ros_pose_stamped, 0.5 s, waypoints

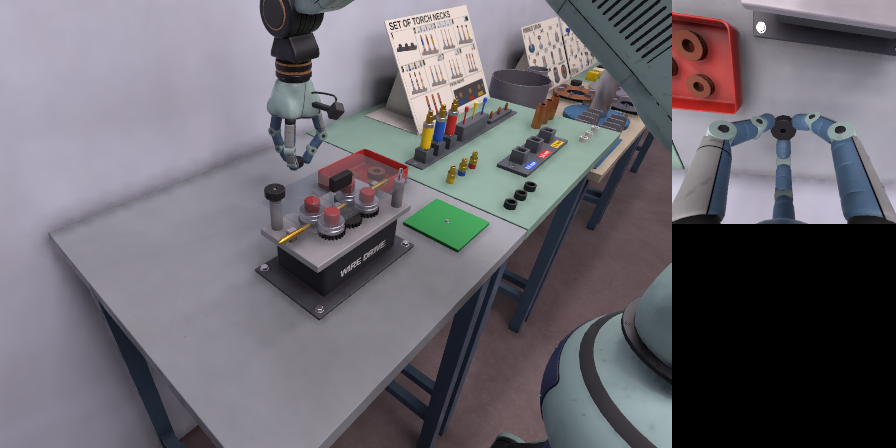R 597 18 106, 1 0 -100, 40 92 1, 24, tips 0 -20 146, 16 9 146, -19 10 146. Base. Camera 68 484 467, 54 -60 -59, -73 -68 3
pose: {position: {x: 0.5966, y: 0.0176, z: 0.1062}, orientation: {x: 0.202, y: 0.979, z: 0.002, w: 0.003}}
gripper: {position: 0.0239}
thumb: {thumb_x: 0.0000, thumb_y: -0.0200, thumb_z: 0.1460}
index: {index_x: 0.0162, index_y: 0.0094, index_z: 0.1459}
middle: {middle_x: -0.0185, middle_y: 0.0101, middle_z: 0.1457}
base: {forward: 0.0000, left: 0.0000, turn_left: 0.000}

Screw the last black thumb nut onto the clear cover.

pose: {position: {x: 0.5451, y: 0.0109, z: 0.2359}, orientation: {x: -0.242, y: 0.970, z: -0.002, w: 0.002}}
gripper: {position: 0.0091}
thumb: {thumb_x: 0.0000, thumb_y: -0.0100, thumb_z: 0.1420}
index: {index_x: 0.0042, index_y: 0.0014, index_z: 0.1399}
middle: {middle_x: -0.0066, middle_y: 0.0041, middle_z: 0.1407}
base: {forward: -0.0001, left: 0.0001, turn_left: 0.000}
